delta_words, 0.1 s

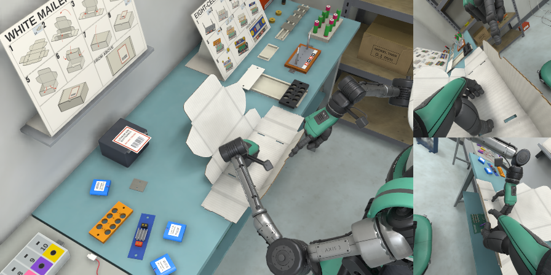R 337 1125 950, 15 99 5, -95 16 -27, 0, tips 26 81 91, 26 140 101, 5 39 67, -10 36 62, -20 36 57. L 119 1196 927, -5 100 4, -48 1 -88, 62, tips 14 -8 124, 21 -84 125, 4 -85 125, -12 -87 122, -27 -88 110. Base. Camera 2062, -1 75 66, 100 1 0

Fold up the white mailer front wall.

R left 37 up 6 near 1 tipnear 1 cw 6 tipleft 4 open 52t489430533i495454524m499543556r497548559l495535553 L left 1 down 12 near 1 tipnear 1 close 1t501500500i500499500m500500500r500500500l500500500 B500500500
